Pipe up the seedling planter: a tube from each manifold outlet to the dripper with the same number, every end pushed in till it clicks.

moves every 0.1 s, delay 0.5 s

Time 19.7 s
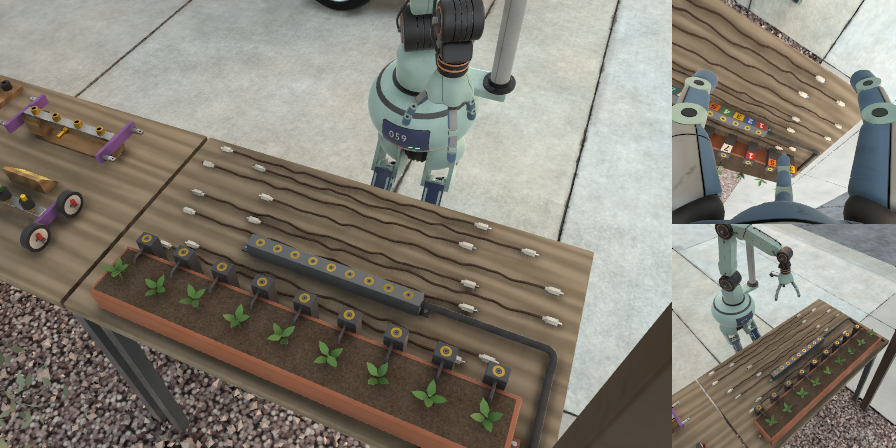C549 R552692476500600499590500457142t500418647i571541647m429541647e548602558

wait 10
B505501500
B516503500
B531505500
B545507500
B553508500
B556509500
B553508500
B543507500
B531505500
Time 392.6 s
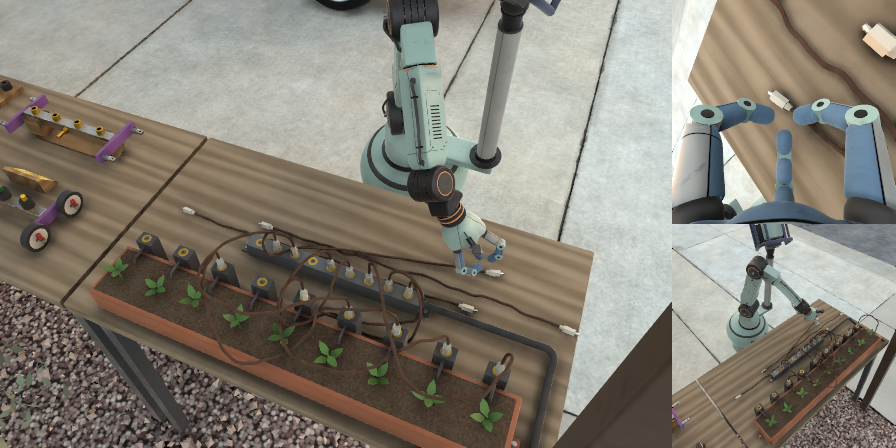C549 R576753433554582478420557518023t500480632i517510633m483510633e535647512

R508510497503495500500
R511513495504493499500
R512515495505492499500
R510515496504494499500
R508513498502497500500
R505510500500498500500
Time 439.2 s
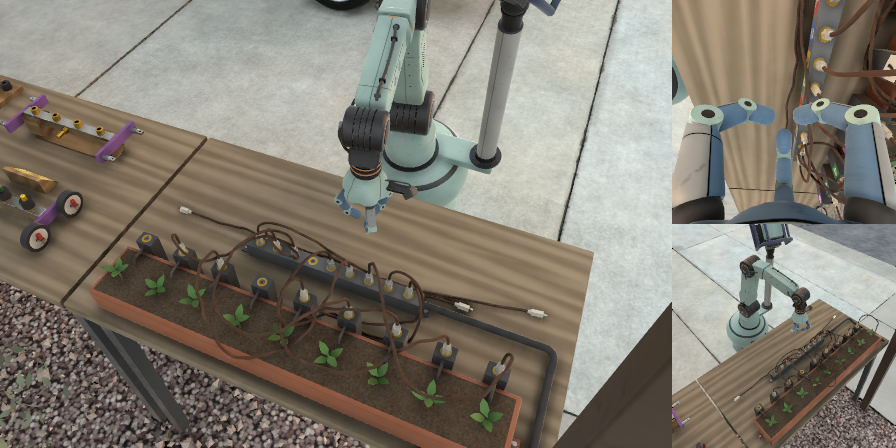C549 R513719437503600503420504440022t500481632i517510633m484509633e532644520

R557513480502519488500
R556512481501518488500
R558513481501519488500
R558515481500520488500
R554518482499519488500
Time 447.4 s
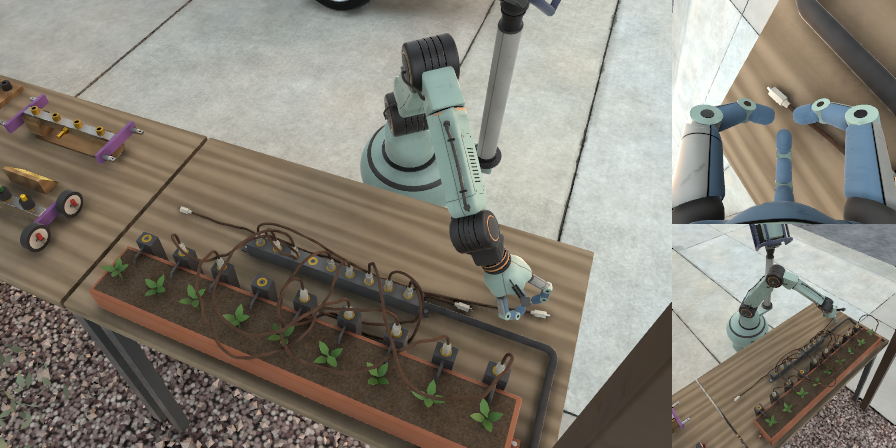C549 R594753405556582486421557520023t500480632i517510633m483510633e543660488

R508509498
R511513497500498500500
R513514497
R512515498499499500500
R509513498499499500500
R505511499
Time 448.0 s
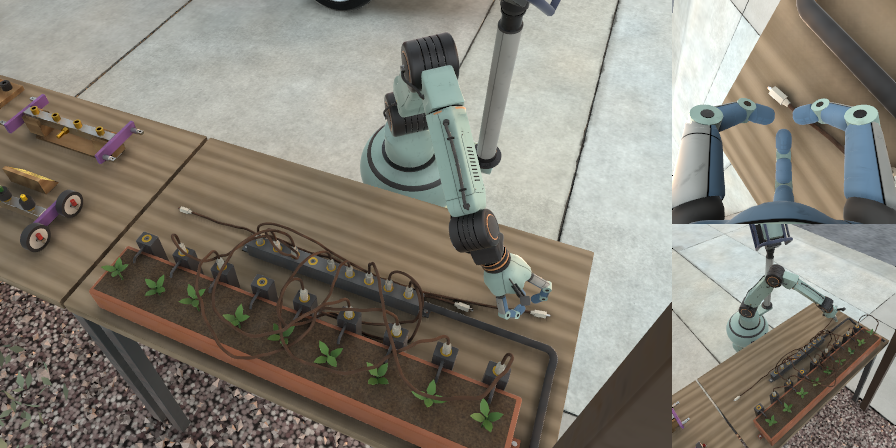C549 R594753405556582486420557520023t500480632i516510633m483509633e543660488

R501507500
R500505501
Rm500502500
R501504500
Rm500503501
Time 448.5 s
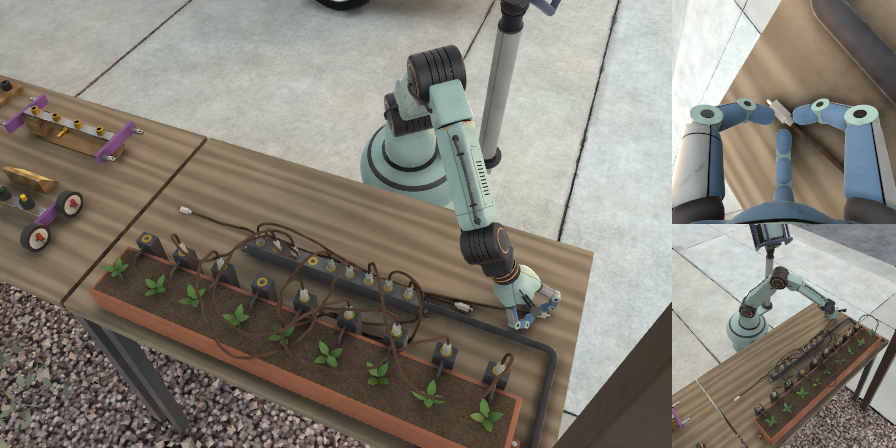C549 R600761404556582488420557517023t500480632i516510633m483509633e546664483

Rt500505501i496500501m505501501
R501505500i496499501m504500501
Rt500505500i495499500m505500500
Rt500499500i495498500m505499500
Rt500499500i495498500m505499500
Ri495498500m500501500
Rt500501499i498500499m502501499
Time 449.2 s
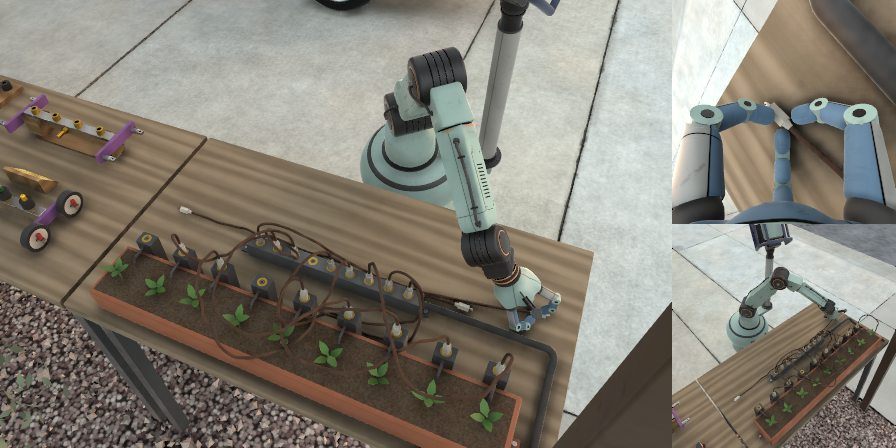C549 R600762404555582487420557517021t500481632i516508632m483507632e546664482

R501501500t500504498i496499497m505500497
R501497500
R501492500t500504499i496499497m506499497
R500487500i494498496m506497496
R500484500t500503499i493497495m507497496
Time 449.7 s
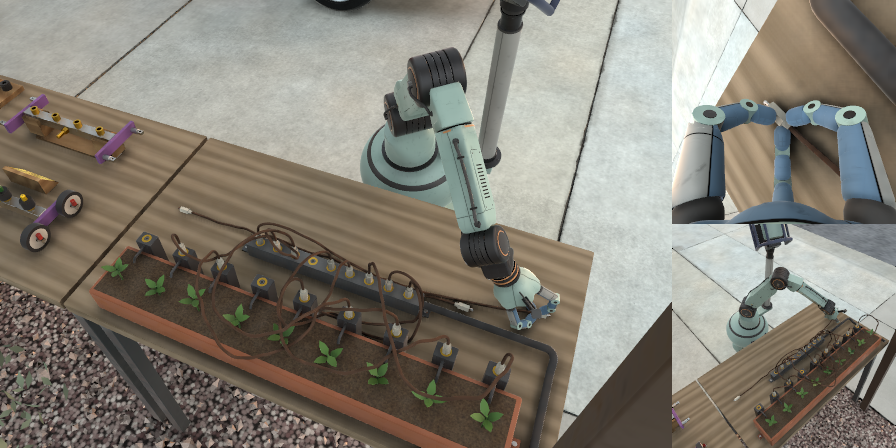C549 R600762404556582487420557517013t500482633i511505633m487505633e546664482

R500485500t500504498m508496495
R500491500i492496494m508496495
Rt500502500i493497496m506498497
Rt500500501i495498497m504499498
Rt500501500i494498496m505498497
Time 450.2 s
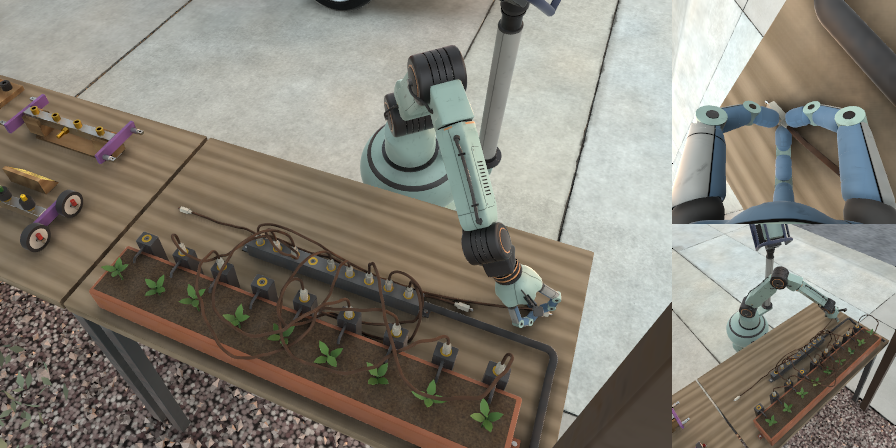C549 R601759404556582487420557517010t500486631i510505633m488506632e546663483

Rt500502500i493497496m506498497
R500499500t500503499i492497495m507497496
R498492501m508497496
R494484502501498502500t500503498i491496494m509496495
R485478503501495504500
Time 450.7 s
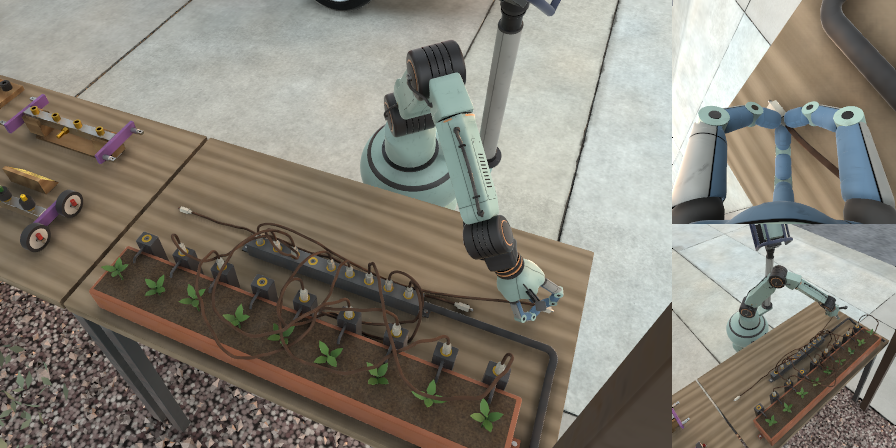C549 R601755403556582487420557517006t500488630i509504632m490505632e545662485

R477474504501492506500t500503499
R468468507501490509500
R462463508501488511500t500502500
R458460509500487512500
R456460509500486513500
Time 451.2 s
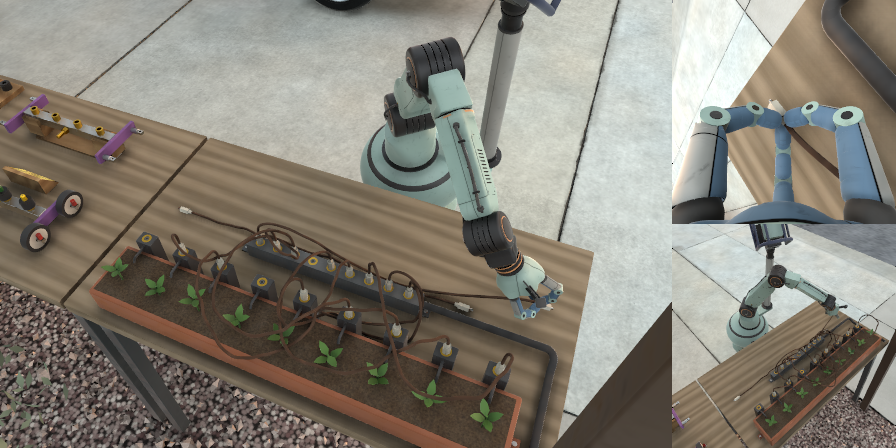C549 R599751404555583488419556517006t500488631i509504633m490505632e545661486

R455458510500486513500i490497494
R455458510499486513500
R454458511498485513500
R455459511497485513500
R454460510497486513500
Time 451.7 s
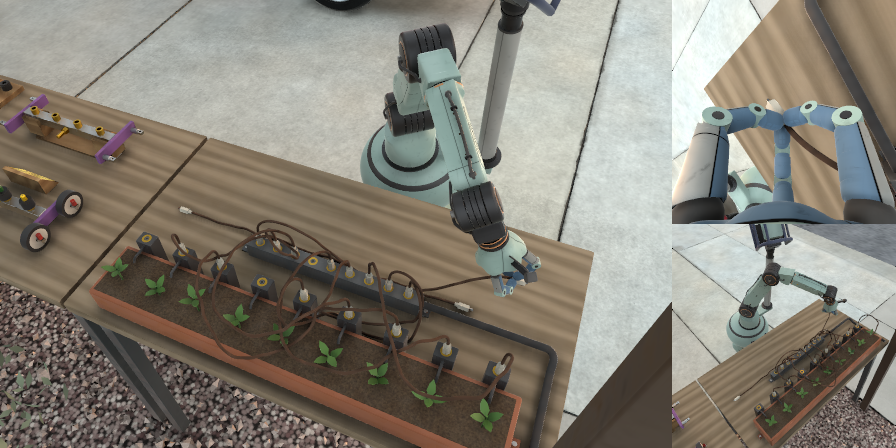C549 R581733409542591499409542500004t500491630i509503633m490503632e541656493

R454461509496487513500
R453462509495487512500
R452462509495487512500
R451462509495487512500
R451464508494488511500
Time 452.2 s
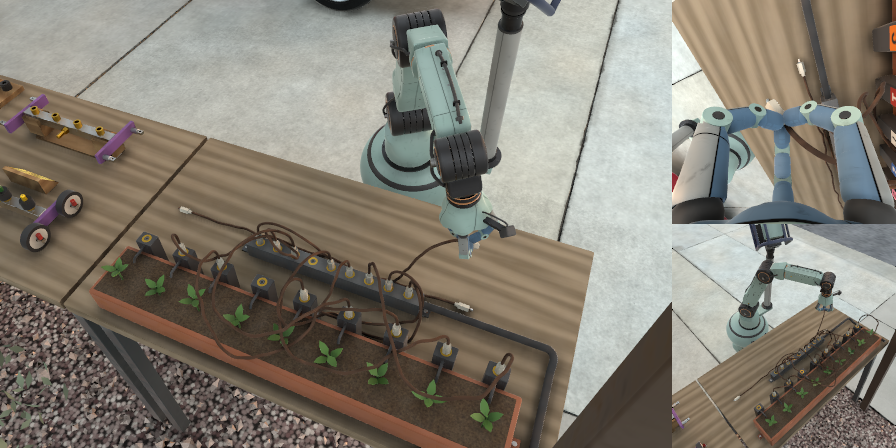C549 R556711416518598504405519474003t500491630i509502633m490503633e538652500

R450465508493489511500
R449465508493489511500
R448466507493489510500
R448468505493490509500
R447468505492491509500
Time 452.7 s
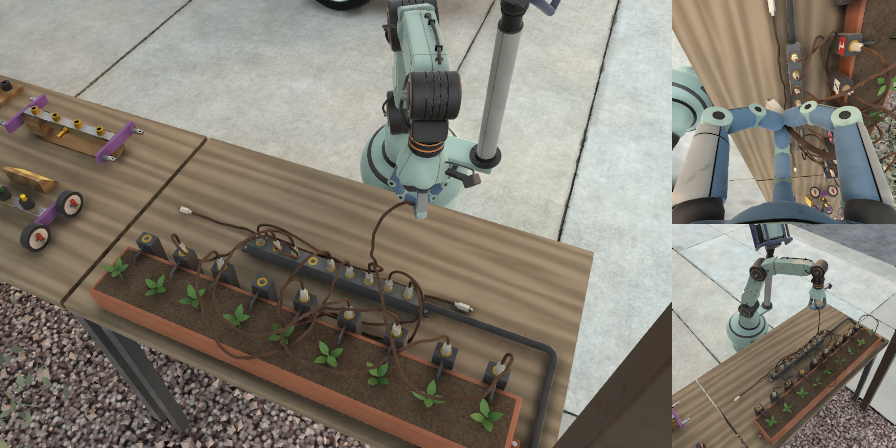C549 R529690422496600497413495452003t500491630i509502633m490503633e535648508

R447469505491491509500
R446470505491491509500
R445472504491492508500
R444476502491491507500
R442480501491490507500t500502500
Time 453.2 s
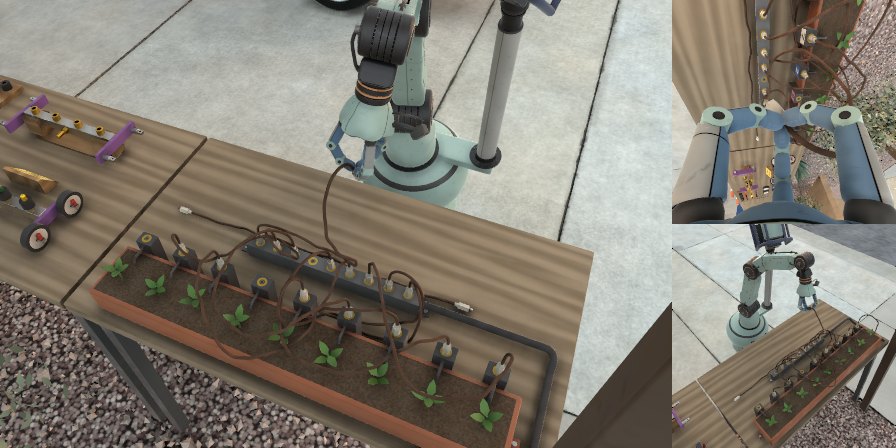C549 R501671427480596482427473437003t500491630i509502633m490503633e532646515

R440493498491487505500
R443509495491485502500m509497494
R458530490494485499500
R475547486498486497500
R492557484502488495500
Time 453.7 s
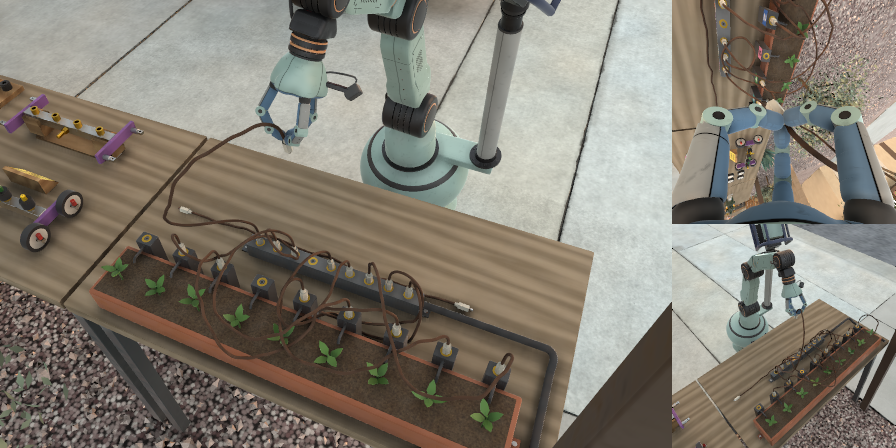C549 R471655430471588463444453432003t500491630i509502633m490503633e527647515

R503559484504491494500
R508559485505492494500
R509559485505492494500
R509559485505492494500
R509557486505493494500
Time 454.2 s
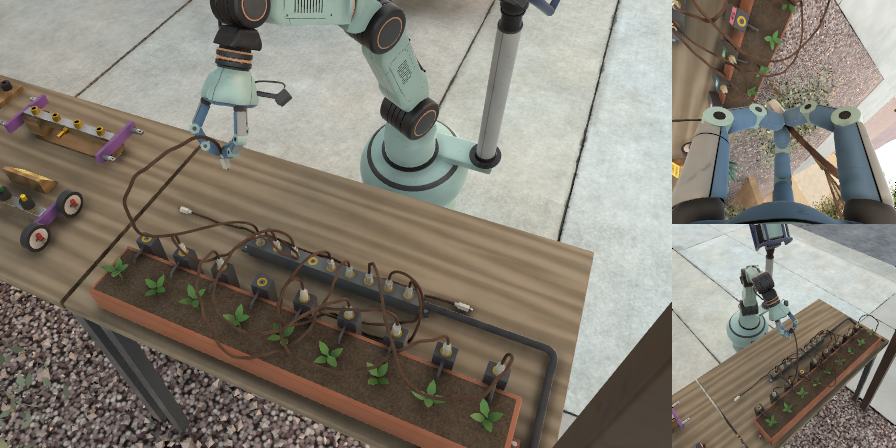C549 R446664426482582446463444426003t500491630i509503633m490503633e515651512

R508553487505494495500
R506547488504495496500
R503539491503497497500
R502530493
R501524495
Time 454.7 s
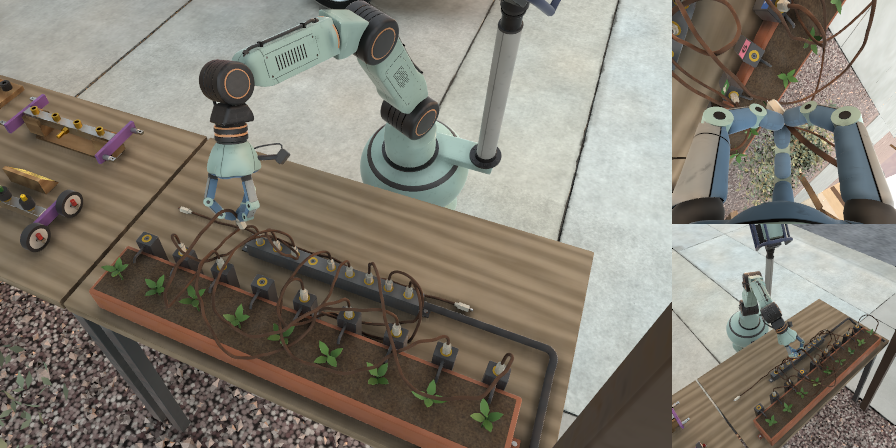C549 R449697418500588452470454416003t500491630i509503633m490503633e512654507

R500517497
R499509498
hold
R500500500
hold
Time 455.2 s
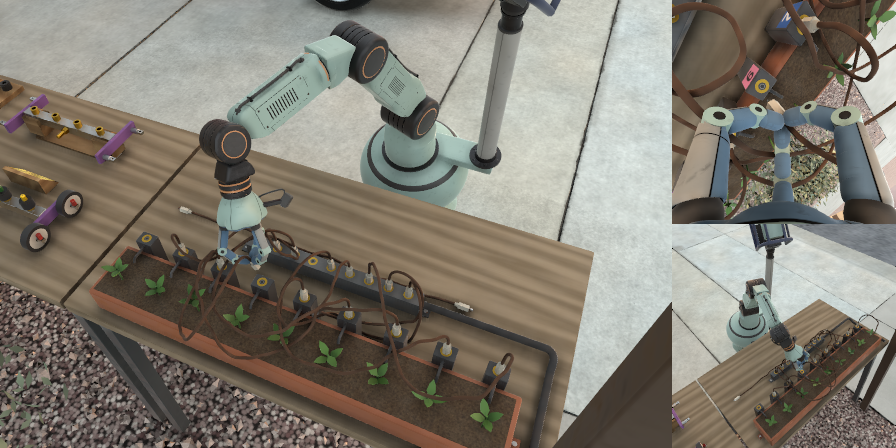C549 R452721412510590458474461412003t500491630i509503633m490503633e507660500

hold
hold
hold
hold
hold
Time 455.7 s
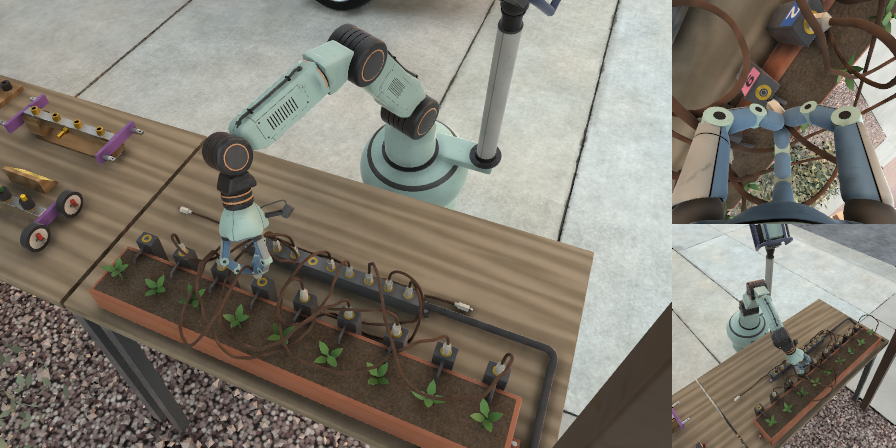C549 R452726411510590458474461412003t500491630i509503633m490503633e506661499

hold
hold
hold
hold
hold
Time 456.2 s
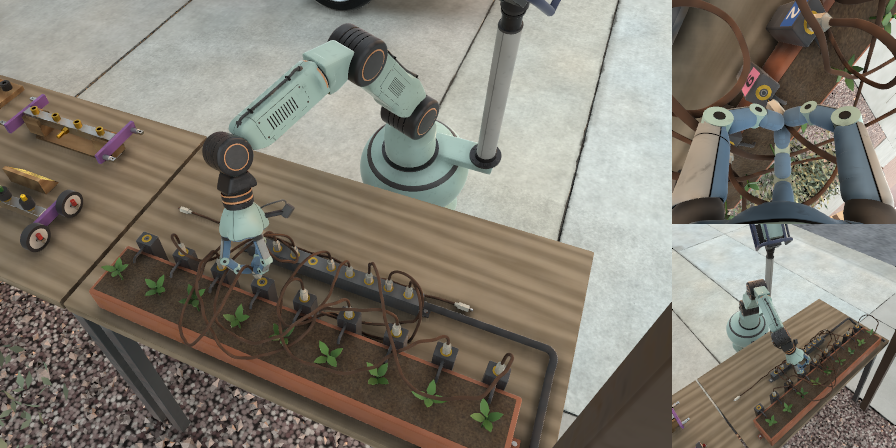C549 R452726411510590458474461412003t500491630i509503633m490503633e506661499

hold
hold
hold
hold
R503504503
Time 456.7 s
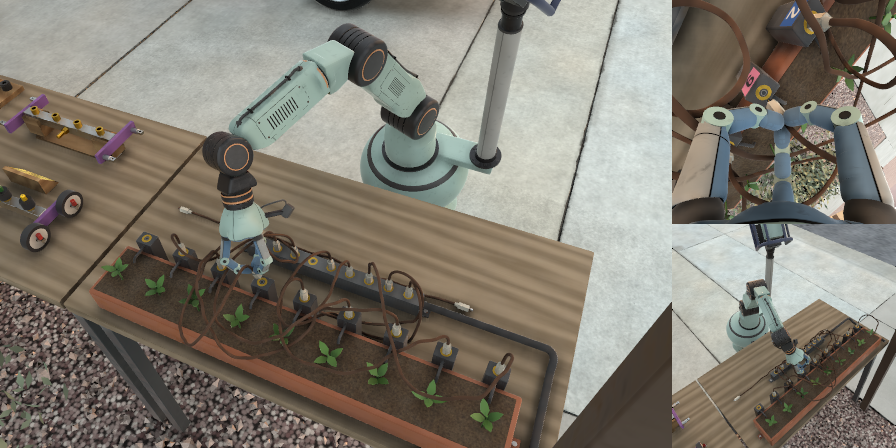C549 R452726411510590458474461412003t500491630i509503633m490503633e506661499

R505508504t500502499i489496492m510497493
R502509502500499500500
R499508498
R497507497
R498506498500500501500
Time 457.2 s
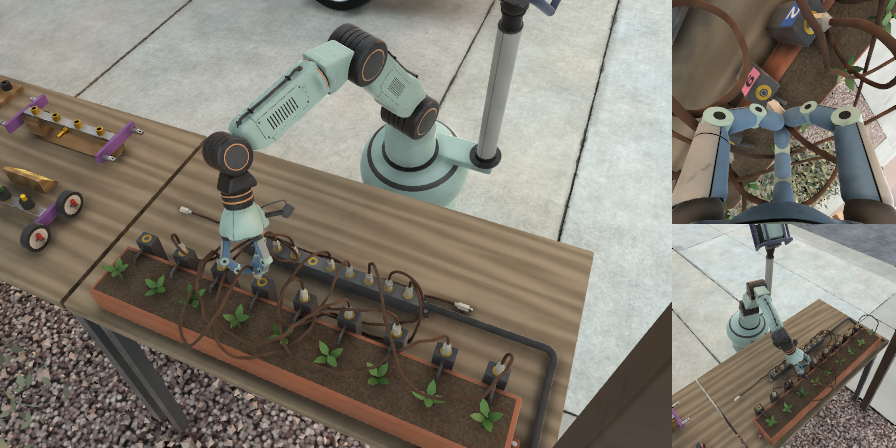C549 R452726411510590458474461412003t500491630i509503633m490503633e506661499

R501504501501499505500
R504503504502498510500i490497494m509497495
R506503506503498512500
R506504506503498512500i489496493m510496494
R504504504502499508500t500502499m511496493
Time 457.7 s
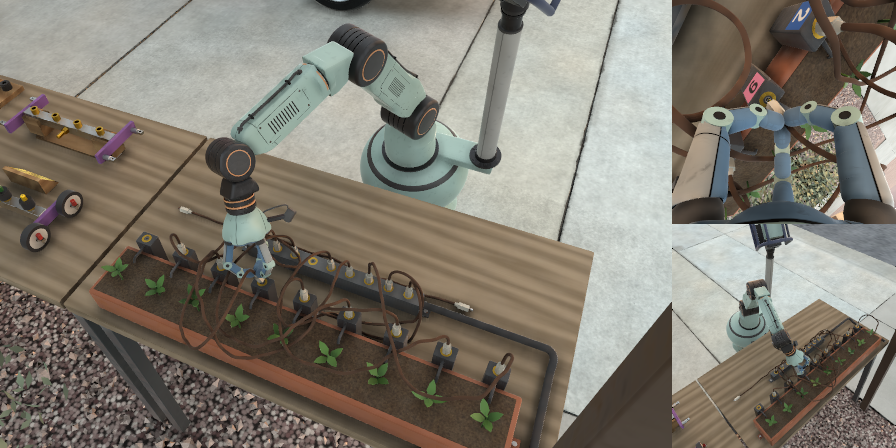C549 R452730411510590458475461411003t500491630i509503633m490503633e506661499

hold
hold
hold
hold
hold
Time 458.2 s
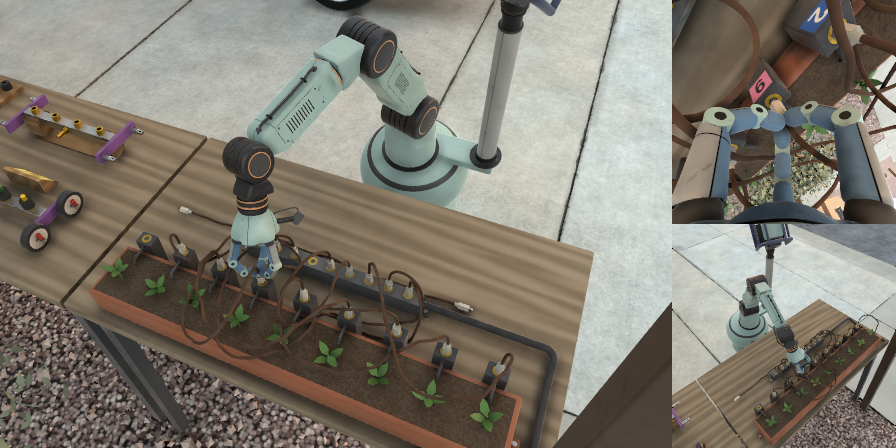C549 R454731412496592462484462409003t500492630i509503634m490504633e512657501

hold
R500505502t500503499i487494491m513495492
R499507502t500506496i483492486m517493487
R499509502i482492486m517492487
R500510501t500507495i482491485m518492486
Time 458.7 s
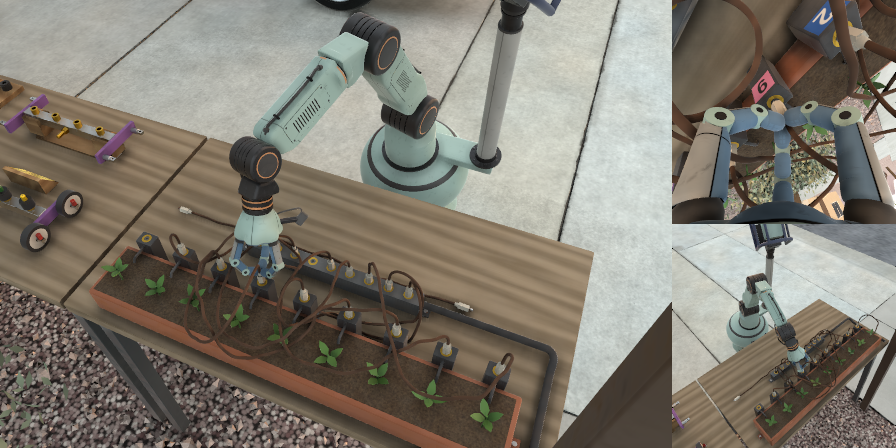C549 R454731413494592462485462409003t500492630i509503634m490504633e513656502

R500511501
R500513501t500506496m518491486
R499512501
R500512501
R500514501
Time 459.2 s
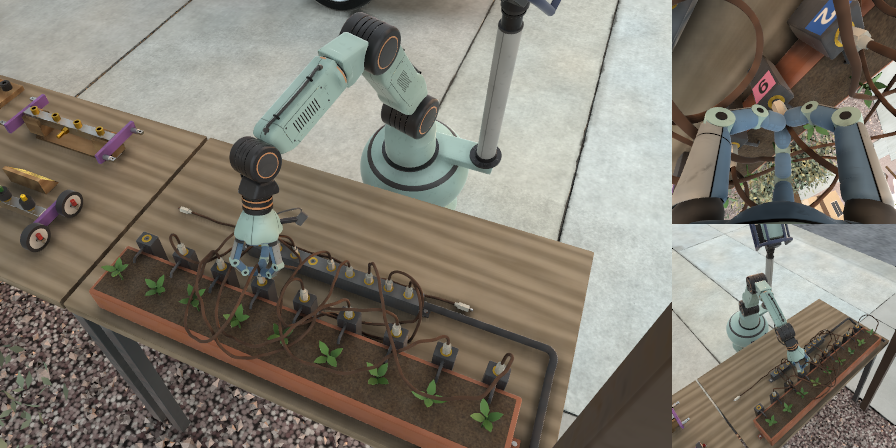C549 R454731413493592462485461409003t500493630i509504634m490504633e513656502

R500516500502500499500
R500517500
R500519500
hold
hold
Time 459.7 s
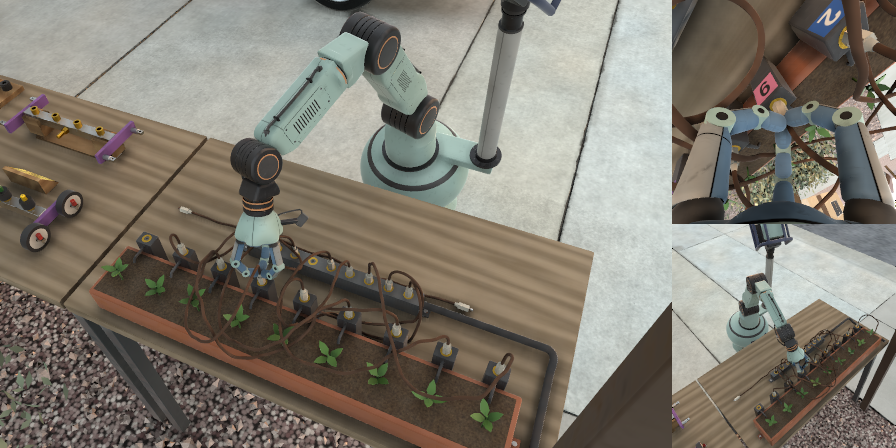C549 R454732413493592462485461409003t500494629i509504633m490505633e513656502

hold
hold
R500509500i481490487m518490487
R500501500t500500501i487493491m513493491
R500497500t500493503i498499497m502499497
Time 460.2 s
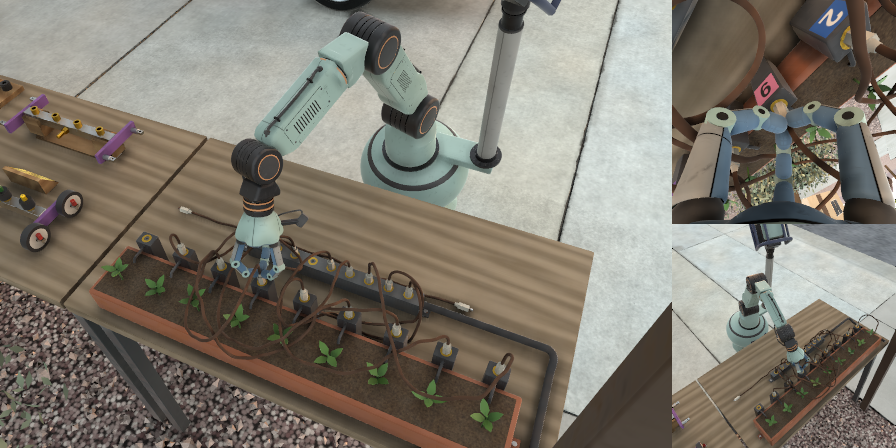C549 R454733413493592461485461409003t500495628i510505632m490505632e513656502

R500495500t500488504i506504499m495504499
R500495502t500487504i507506500m493506500
R500495504t500489502i508507500m493507500
R501496505t500492501i504503500m496503500
R501497506i501501500m499501500
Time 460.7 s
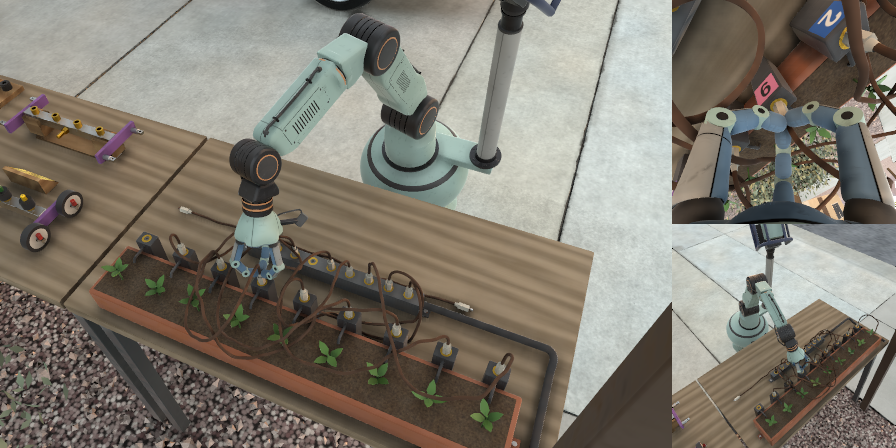C549 R454732413494593463484462409003t500494629i510504633m490504633e513657502

hold
Rt500499501
Rt500501500
hold
Rt500502500
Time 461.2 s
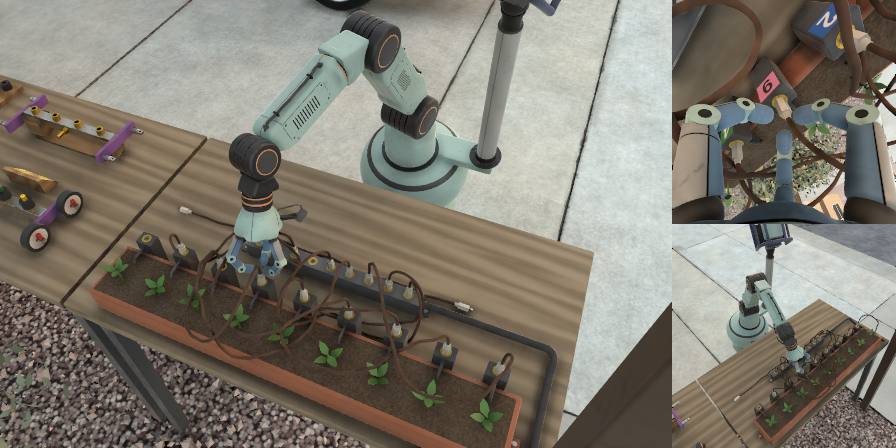C549 R454730415494593463484463409025t500478633i517510632m483510632e513656503

Rt500502500
Rt500502500
hold
R500497502t500496500i503502500m497501500
R501489506t500495500
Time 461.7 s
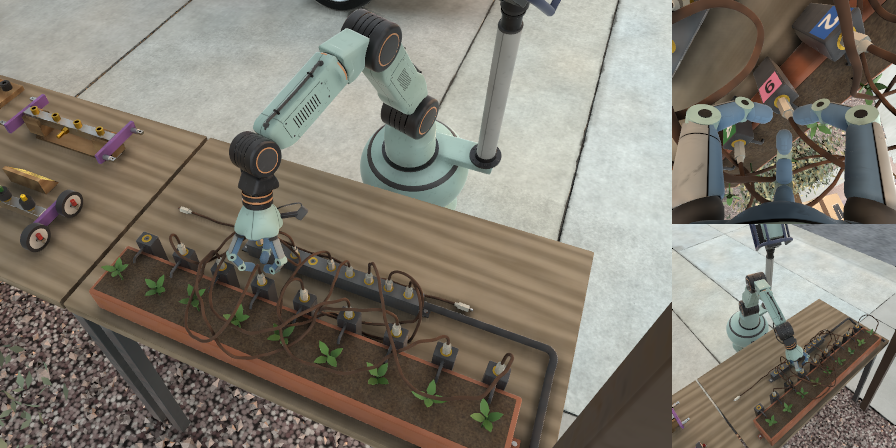C549 R454730416494593463484463408024t500478633i516510632m483510632e514655503

R502480510500502500500t500495500
R505471514502505500500t500496500
R512469516504511499500i501500500
R524476514507518498500t500499500
R535484512509523497500t500501500
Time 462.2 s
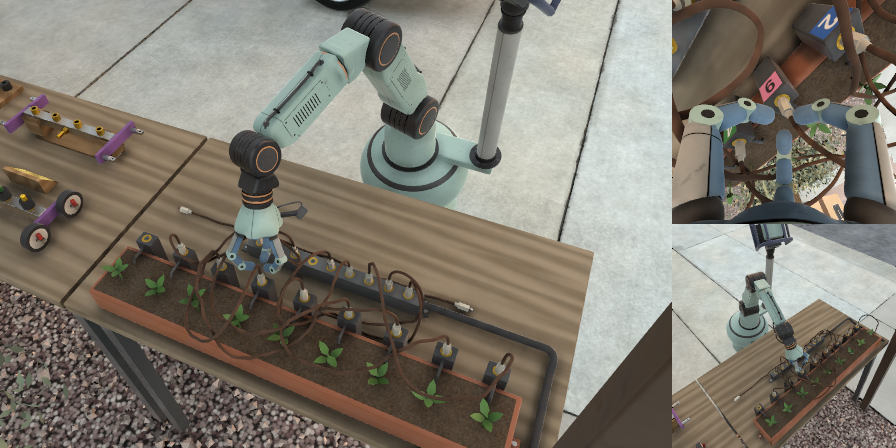C549 R454729416494593463484463408025t500479633i518510632m482510632e514655503

R540492509509524497500t500502500
R541498507509524496500t500502500
R541502506508524494500
R540503505507524493500
R540503505507524493500
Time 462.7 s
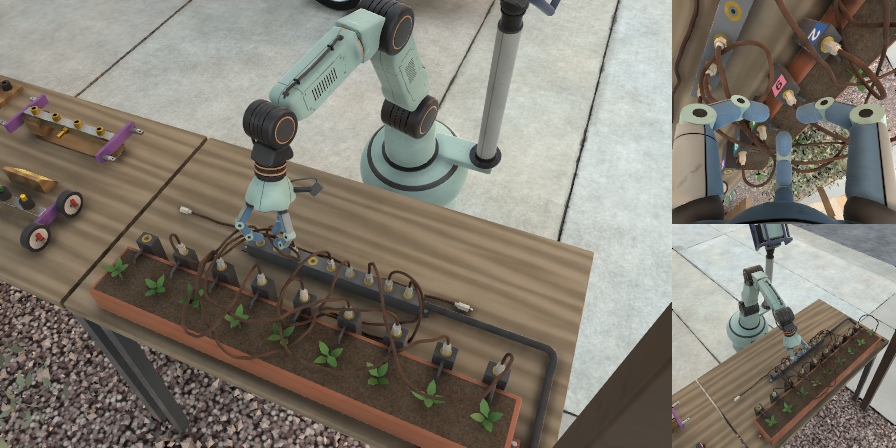C549 R463715424490596472464470411031t500475633i520511632m480511632e520650510

R541504504507525493500
R541505503506525492500
R541506502504525491500
R540507501503524490500
R540507499503524490500
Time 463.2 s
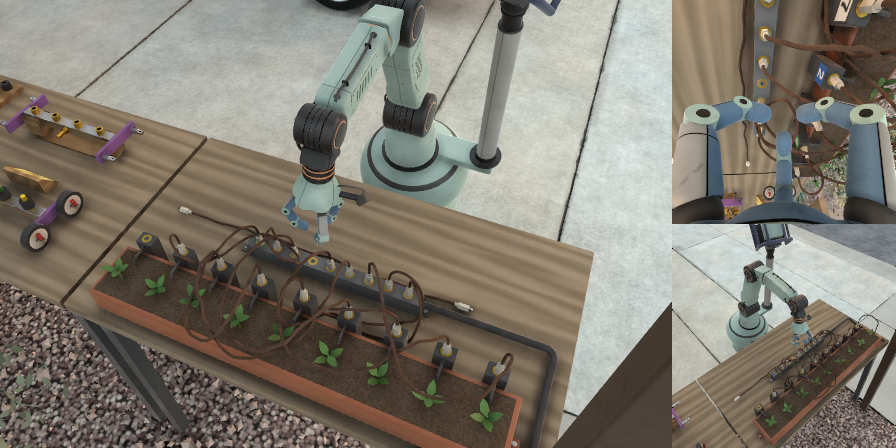C549 R485715427491599491426488434030t500477633i520511632m480511632e527648511

R540508497503525490500
R539509496501524490500
R539510495500524490500
R539510494499525490500
R538511493498525490500
